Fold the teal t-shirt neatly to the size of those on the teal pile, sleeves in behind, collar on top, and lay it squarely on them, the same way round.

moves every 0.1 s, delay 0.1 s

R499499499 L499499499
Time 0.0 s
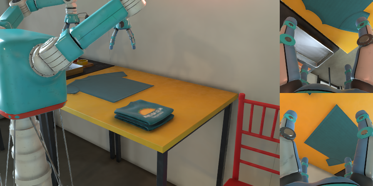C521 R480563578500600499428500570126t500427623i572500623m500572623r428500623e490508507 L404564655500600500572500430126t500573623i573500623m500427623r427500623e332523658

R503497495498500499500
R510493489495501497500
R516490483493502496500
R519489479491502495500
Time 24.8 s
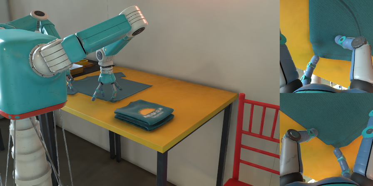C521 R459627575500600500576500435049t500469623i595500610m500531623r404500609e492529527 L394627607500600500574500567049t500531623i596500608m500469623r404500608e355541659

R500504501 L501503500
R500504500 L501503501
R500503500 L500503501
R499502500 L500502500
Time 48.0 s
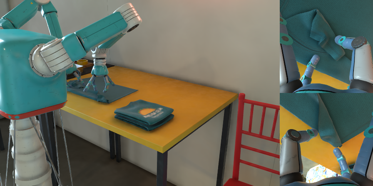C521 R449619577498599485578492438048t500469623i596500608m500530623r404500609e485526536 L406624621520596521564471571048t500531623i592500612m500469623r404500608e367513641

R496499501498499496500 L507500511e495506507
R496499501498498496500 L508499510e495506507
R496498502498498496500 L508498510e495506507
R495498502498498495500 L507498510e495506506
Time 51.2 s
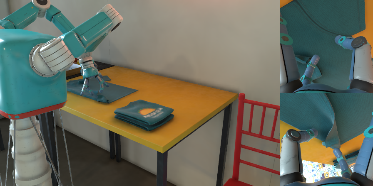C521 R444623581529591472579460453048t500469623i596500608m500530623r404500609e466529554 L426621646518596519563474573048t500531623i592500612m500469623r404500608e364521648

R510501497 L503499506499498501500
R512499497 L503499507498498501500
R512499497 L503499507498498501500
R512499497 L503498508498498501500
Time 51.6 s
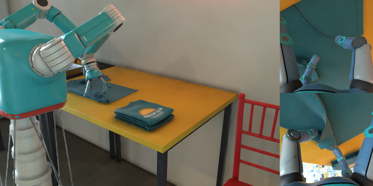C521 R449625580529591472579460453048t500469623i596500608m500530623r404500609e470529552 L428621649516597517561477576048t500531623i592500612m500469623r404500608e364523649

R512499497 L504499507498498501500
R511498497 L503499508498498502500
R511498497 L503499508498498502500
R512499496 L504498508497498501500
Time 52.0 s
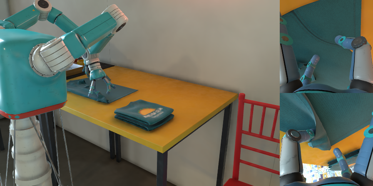C521 R454624579529591472579460453048t500469623i596500608m500530623r404500609e473529550 L430621653512598515559481578048t500531623i592500612m500469623r404500608e364526650

R512499496 L504499508497498501500
R511499496 L504499510498497502500
R511499496 L504499509498497502500
R511499495 L504499509498498501500
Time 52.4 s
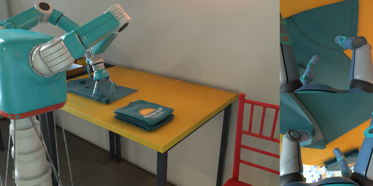C521 R459625577529591472579460453048t500469623i596500608m500530623r404500609e476528547 L432621657509599511556485581048t500531623i592500612m500469623r404500608e365530651

R511498495 L504498509498498501500
R511498496 L504499509498498502500
R511499496e503497496 L505499508498497502500
R511499496 L504499508498497501500
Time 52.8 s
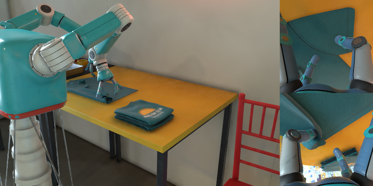C521 R464625576529591472579460453048t500469623i596500608m500530623r404500609e478528545 L434621660507599509555489583048t500531623i592500612m500469623r404500608e366532651

R511498496 L503499508498498501500
R511498495 L503498508498498501500
R511499495 L504498508498498501500
R510499495 L503499507498498501500
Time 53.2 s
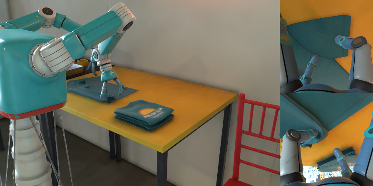C521 R469625574529591472579460453048t500469623i596500608m500530623r404500609e481527542 L436621664505600506551493586048t500531623i592500612m500469623r404500608e369536651

R510499495 L503499507498498502500
R511498495 L503499507498498501500
R510498495 L503499506498498501500
R508495497 L503499506499498501500
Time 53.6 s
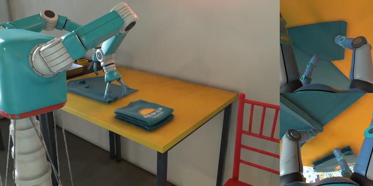C521 R474625571529591472579460453048t500469623i596500608m500530623r404500609e483526539 L438622667502600503549497587048t500531623i592500612m500469623r404500608e371540650

R506492499 L503498505499498501500
R505490500 L502498505499499501500
R504491500 L501499505499499501500
R504491500 L502499504499499501500
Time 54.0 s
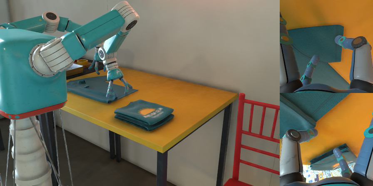C521 R476622571529591472579460453048t500469623i596500608m500530623r404500609e484525537 L439622670500600501547499588048t500531623i592500612m500469623r404500608e374543649

R504491500 L502498503499499500500
L501498502499499500500
R500497499 L499499501
hold
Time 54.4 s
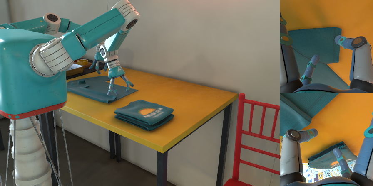C521 R477620571529591472579460453048t500469623i596500608m500530623r404500609e485523535 L440622671500600500546501589048t500531623i592500612m500469623r404500608e375545648

hold
R501499505501500501500
R502500512502501502500
R503500516503501503500 L500500500
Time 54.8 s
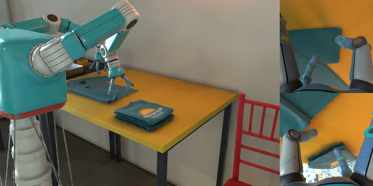C521 R478620573528592473579462453048t500469623i596500608m500530623r404500609e485524535 L440622671500600500546500589048t500531623i592500612m500469623r404500608e375545648

R503500518504501504500
R504501521505501504500 L499500499
R505502523505501505500 L499500500
R505502525505502505500 L500501500
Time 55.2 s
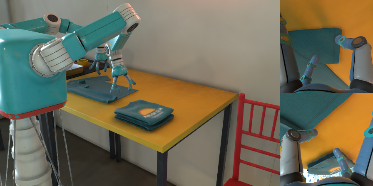C521 R480621583522595479580470449048t500469623i596500608m500530623r404500609e486528537 L440622671500600500546500589048t500531623i592500612m500469623r404500608e375545648

R505501526505502505500
R505501527506502506500 L500500500
R506502528506502506500 L499500500
R506502527506501505500 L499500500
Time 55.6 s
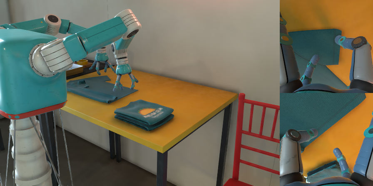C521 R483622595513598486581481444048t500469623i596500608m500530623r404500609e486534539 L440623671500600500546500589048t500531623i592500612m500469623r404500608e375546648

R506501527506501505500 L500500500
R505501525506502505500 L500500500
R505502524505502505500 L500500499
R504501522505501505500 L499500499
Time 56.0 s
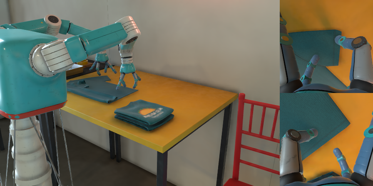C521 R486624606506600494580492441048t500469623i596500608m500530623r404500609e485541543 L440624671500600500546500589048t500531623i592500612m500469623r404500608e375547648

R503501519504501504500 L499500500
R503500517504501503500 L499500500
R503500514503501503500
hold
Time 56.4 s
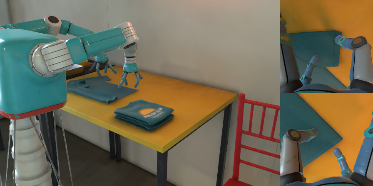C521 R488625614500600499580499439048t500469623i596500608m500530623r404500609e483547546 L440625671500600500546500589048t500531623i592500612m500469623r404500608e375547648

R500499501501500500500
hold
hold
R500500500 L500500500
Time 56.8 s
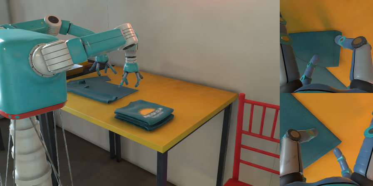C521 R488625614500600500580500440048t500469623i596500608m500530623r404500609e483547546 L440625671500600500546500589048t500531623i592500612m500469623r404500608e376547648

R500502500 L500501500
R499503500 L499502499
R499503501 L499503500
R499504501 L499503500
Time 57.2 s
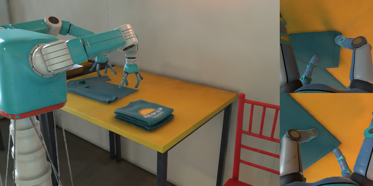C521 R488626615500600500580500439048t500469623i596500608m500530623r404500609e482548546 L440626671500600500546500589048t500531623i592500612m500469623r404500608e376548648

R499504501 L500503500
R499504500 L500503500
R499504500 L500503500
R499503500 L500502500
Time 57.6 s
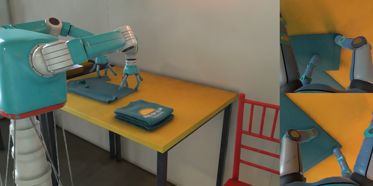C521 R488628615500600500580500440048t500469623i596500608m500530623r404500609e482549547 L440628672500600500546500589048t500531623i592500612m500469623r404500608e376549648

R499502500 L499501500
L499500500
hold
hold
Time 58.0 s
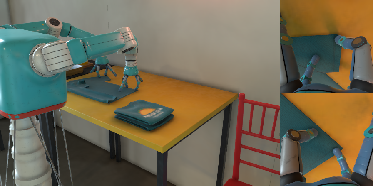C521 R487630615500600500580500440048t500469623i596500608m500530623r404500609e482551547 L440629672500600500546500589048t500531623i592500612m500469623r404500608e376550648

R499499500 L500499499
R499500500 L500500499
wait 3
L499500500
R500500499m500501501
hold
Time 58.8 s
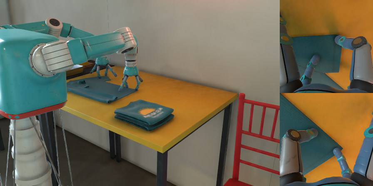C521 R487630616500600500580500440048t500469623i596500608m500530623r404500609e481551548 L440629672500600500546500589048t500531623i592500612m500470623r404500608e377551648

Lm500499500
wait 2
R498500500t500507500m500492500 L499500498t500492500m500508500
R497500501t500511500m500488500 L499500497t500489500m500512500
R497500501t500511500m500488500 L498499497t500489500m500511500
R497500501t500511500m500488500 L498499497t500489500m500512500
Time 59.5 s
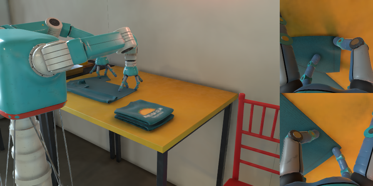C521 R487630616500600500580500440033t500477623i596500608m500523623r404500609e481551548 L440629671500600499546501589033t500523623i592500612m500476623r404500608e376550648

R497500501t500502499m500497499 L498499497t500498499m500504499r500500501
R497500501t500506498i498500502m500492497r502500501 L498499497t500494498i503500498m500509497r503500503
R497500501t500509496i495500504m500487494r505500504 L498499497t500491496i499500500m500513494r505500504
R497499501i493500505r505500504 L499499497i496500503r507500506
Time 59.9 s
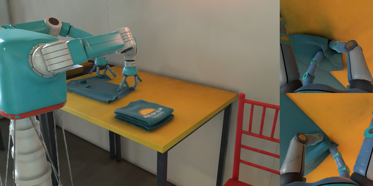C521 R486630617500600500580500440020t500483622i596500609m500516622r404500609e481551549 L439629670500600499546501589019t500517622i592500612m500484622r404500608e375549649

R497498501i494500504r505500504 L499498497i495500504r506500504
R497498501t500503499i495500504r505500504 L498498497t500497499i495500504m500504498r505500504
R497498502i494500504r505500504 L498498497i494500504m500503499r506500504
R497498502t500503499m500497499r506500504 L498498496r506500504
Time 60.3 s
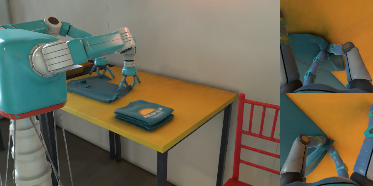C521 R485630617500600500580500440003t500490620i589500615m500506618r411500614e480551549 L439630669500600500546500589002t500509620i588500616m500493618r411500615e375548649

R497498501i494500504m500496499r506500504 Lt500497499i496500502m500504499
R497498501t500503499i494500503r505500503 L498498497i496500502r505500503
Rt500504499i494500503r505500503 Li495500503m500504498r504500502
Rm500495498 Lt500496499i495500503r504500502
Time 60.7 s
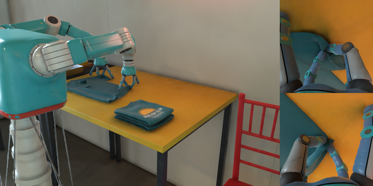C521 R484630618500600500580500440003t500490621i581500619m500506619r417500619e479552550 L438629668500600500546500589001t500508620i582500619m500494619r418500619e374547649

Ri496500502r503500502 Lt500497499i496500502m500503499
Rm500496499 Lt500498499i498500501r503500501
Rt500502500m500498500r501500500 Lt500499500m500501500
Rt500505498m500495497r499500499 Lt500496499i499500500m500505498r503500501
Rt500506497m500493496r499500499 Lt500495498m500506497
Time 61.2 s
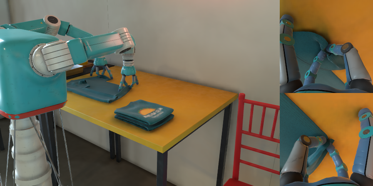C521 R484630618500600500580500440002t500490622i576500622m500506620r420500620e479552550 L438629668500600500546500589001t500508621i577500621m500493620r423500621e374547649

Rt500506497r502500501 Lm500507497
Lt500495497i499500500
Rt500506497
Rr502500501 Lm500507496
Lt500494497r501500501
Ri499500500
hold
Lm500508496
Rr501500500
R499497499 L500497499
R498494499r501500500 L499495499
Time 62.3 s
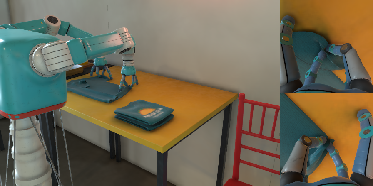C521 R484630618500600500580500440002t500491622i575500622m500506620r423500622e479552550 L438629668500600500546500589001t500508622i576500621m500494620r425500622e374547649

R498492499r501500500 L499492498
R499491498 L498490498
R499491498 L499490498
R498491498 L499491499
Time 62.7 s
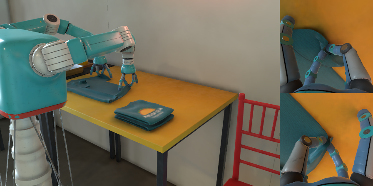C521 R484627618500600500580500439002t500491622i575500622m500506620r425500622e479550549 L438627667500600500546500589000t500508622i576500621m500494620r425500622e373545650

R498493499 L499494499
Re498495501
hold
hold
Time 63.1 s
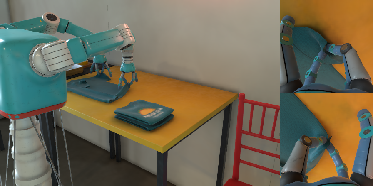C521 R483625618500600500580500439002t500491622i575500622m500506620r425500622e479547549 L438625667500600500546500589000t500508621i576500621m500494621r425500622e373544650

hold
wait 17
R500497499 L499494499
R500495499 L498490498501500500500
R499494498 L498488497501501499500
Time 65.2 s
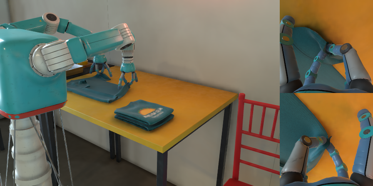C521 R483625618500600500580500439002t500491622i575500622m500506620r425500622e479547549 L438624667500600500546500589000t500508621i576500621m500494621r425500622e372542650

R498494498 L497489495502501499500
R498495498 L496489494502500499500e495484499
R498495497501500499500 L495489493502500498500e493483500
R497495496 L495489492502501498500
